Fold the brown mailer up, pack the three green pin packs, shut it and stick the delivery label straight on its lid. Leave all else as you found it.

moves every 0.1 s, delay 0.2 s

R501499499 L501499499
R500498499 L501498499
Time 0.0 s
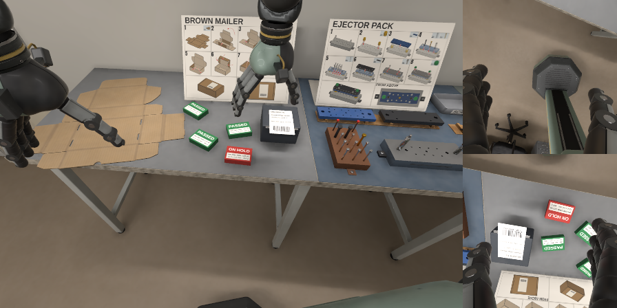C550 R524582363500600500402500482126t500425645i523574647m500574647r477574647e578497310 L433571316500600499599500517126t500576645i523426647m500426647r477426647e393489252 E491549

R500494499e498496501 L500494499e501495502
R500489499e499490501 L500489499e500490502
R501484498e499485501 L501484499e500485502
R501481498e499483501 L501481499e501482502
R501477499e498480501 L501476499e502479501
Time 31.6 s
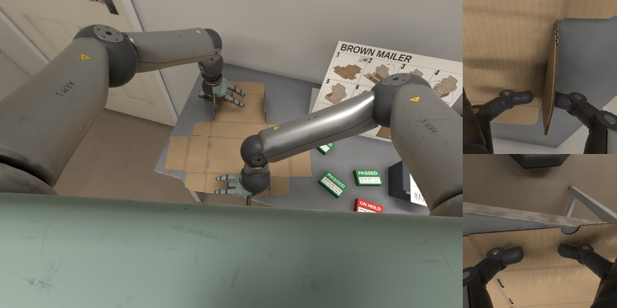C566 R517687302498598517400497504040t500472629i523603628m500530631r477603629e581584314 L487681392501598518400500505018t500521629i523399631m500486631r477398629e449570327 E503566

Rt500496503m500501501 Lt500495500m500505500
Lt500501499m500505500
Rm500500501 Lm500505500
Rt500496503m500499501 Lt500499499i500499499m500502499r500501501
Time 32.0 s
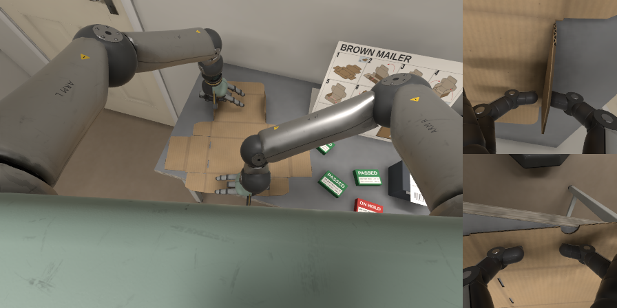C566 R517687303498598517400497504041t500472629i523603629m500531631r477603629e581584315 L487680392501598518400500505008t500517630i523399631m500491631r477398629e449571327 E503566

Lt500494498i500501501m500504497r500502502
R500503500t500496503m500499501 Lt500492497i500505504m500507495r500505504
R500506500t500496503m500498500 Lt500498500i500498498m500501500r500499500
R501509500t500496503 L500495498t500499500i500498498m500502500r500500501
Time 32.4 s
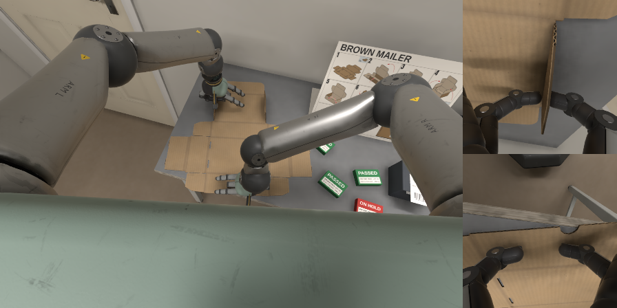C566 R517687303498598517400497504041t500471629i523603629m500530631r477603629e581584315 L487681392501598518400500505003t500516628i523400631m500496629r477399630e449571327 E503566

L498479494501500500500t500498499i500502501m500504499r500504503
Rm500498501 L497463490502500500500t500496498i500506505m500506497r500506505
L496457487503500500500t500494497m500507496r500508507
L497458483503500500500i500506505r500505504
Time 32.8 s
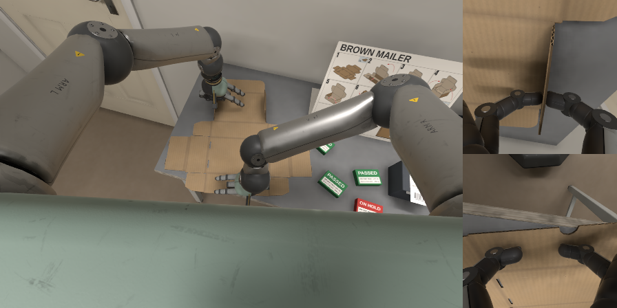C566 R516688303498598517400497503042t500470628i523603629m500530630r477603629e581584315 L486675390501598519400500505000t500515629i523401632m500497629r477402633e442565329 E503566

L498460481502500500500i500507505e476473500
Rm500497501 L499460479502500500500i500507505r500503502
L499462476502500500500m500507496
L498464473502500500500i500504503r500502501
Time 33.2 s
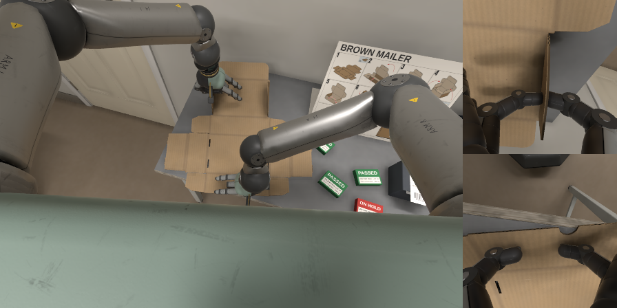C566 R517688303498598517400497503042t500470628i523603629m500529630r477603629e581584315 L486657383501597523400500505000t500514629i523409638m500497629r477409639e430553329 E503566

Rt500498505m500497502 L498466471502500500500
L499469470502500500500i500501500r500502501
L499472467502500500500i500499499r500504502e487482495
L498475463502500500500e490480495
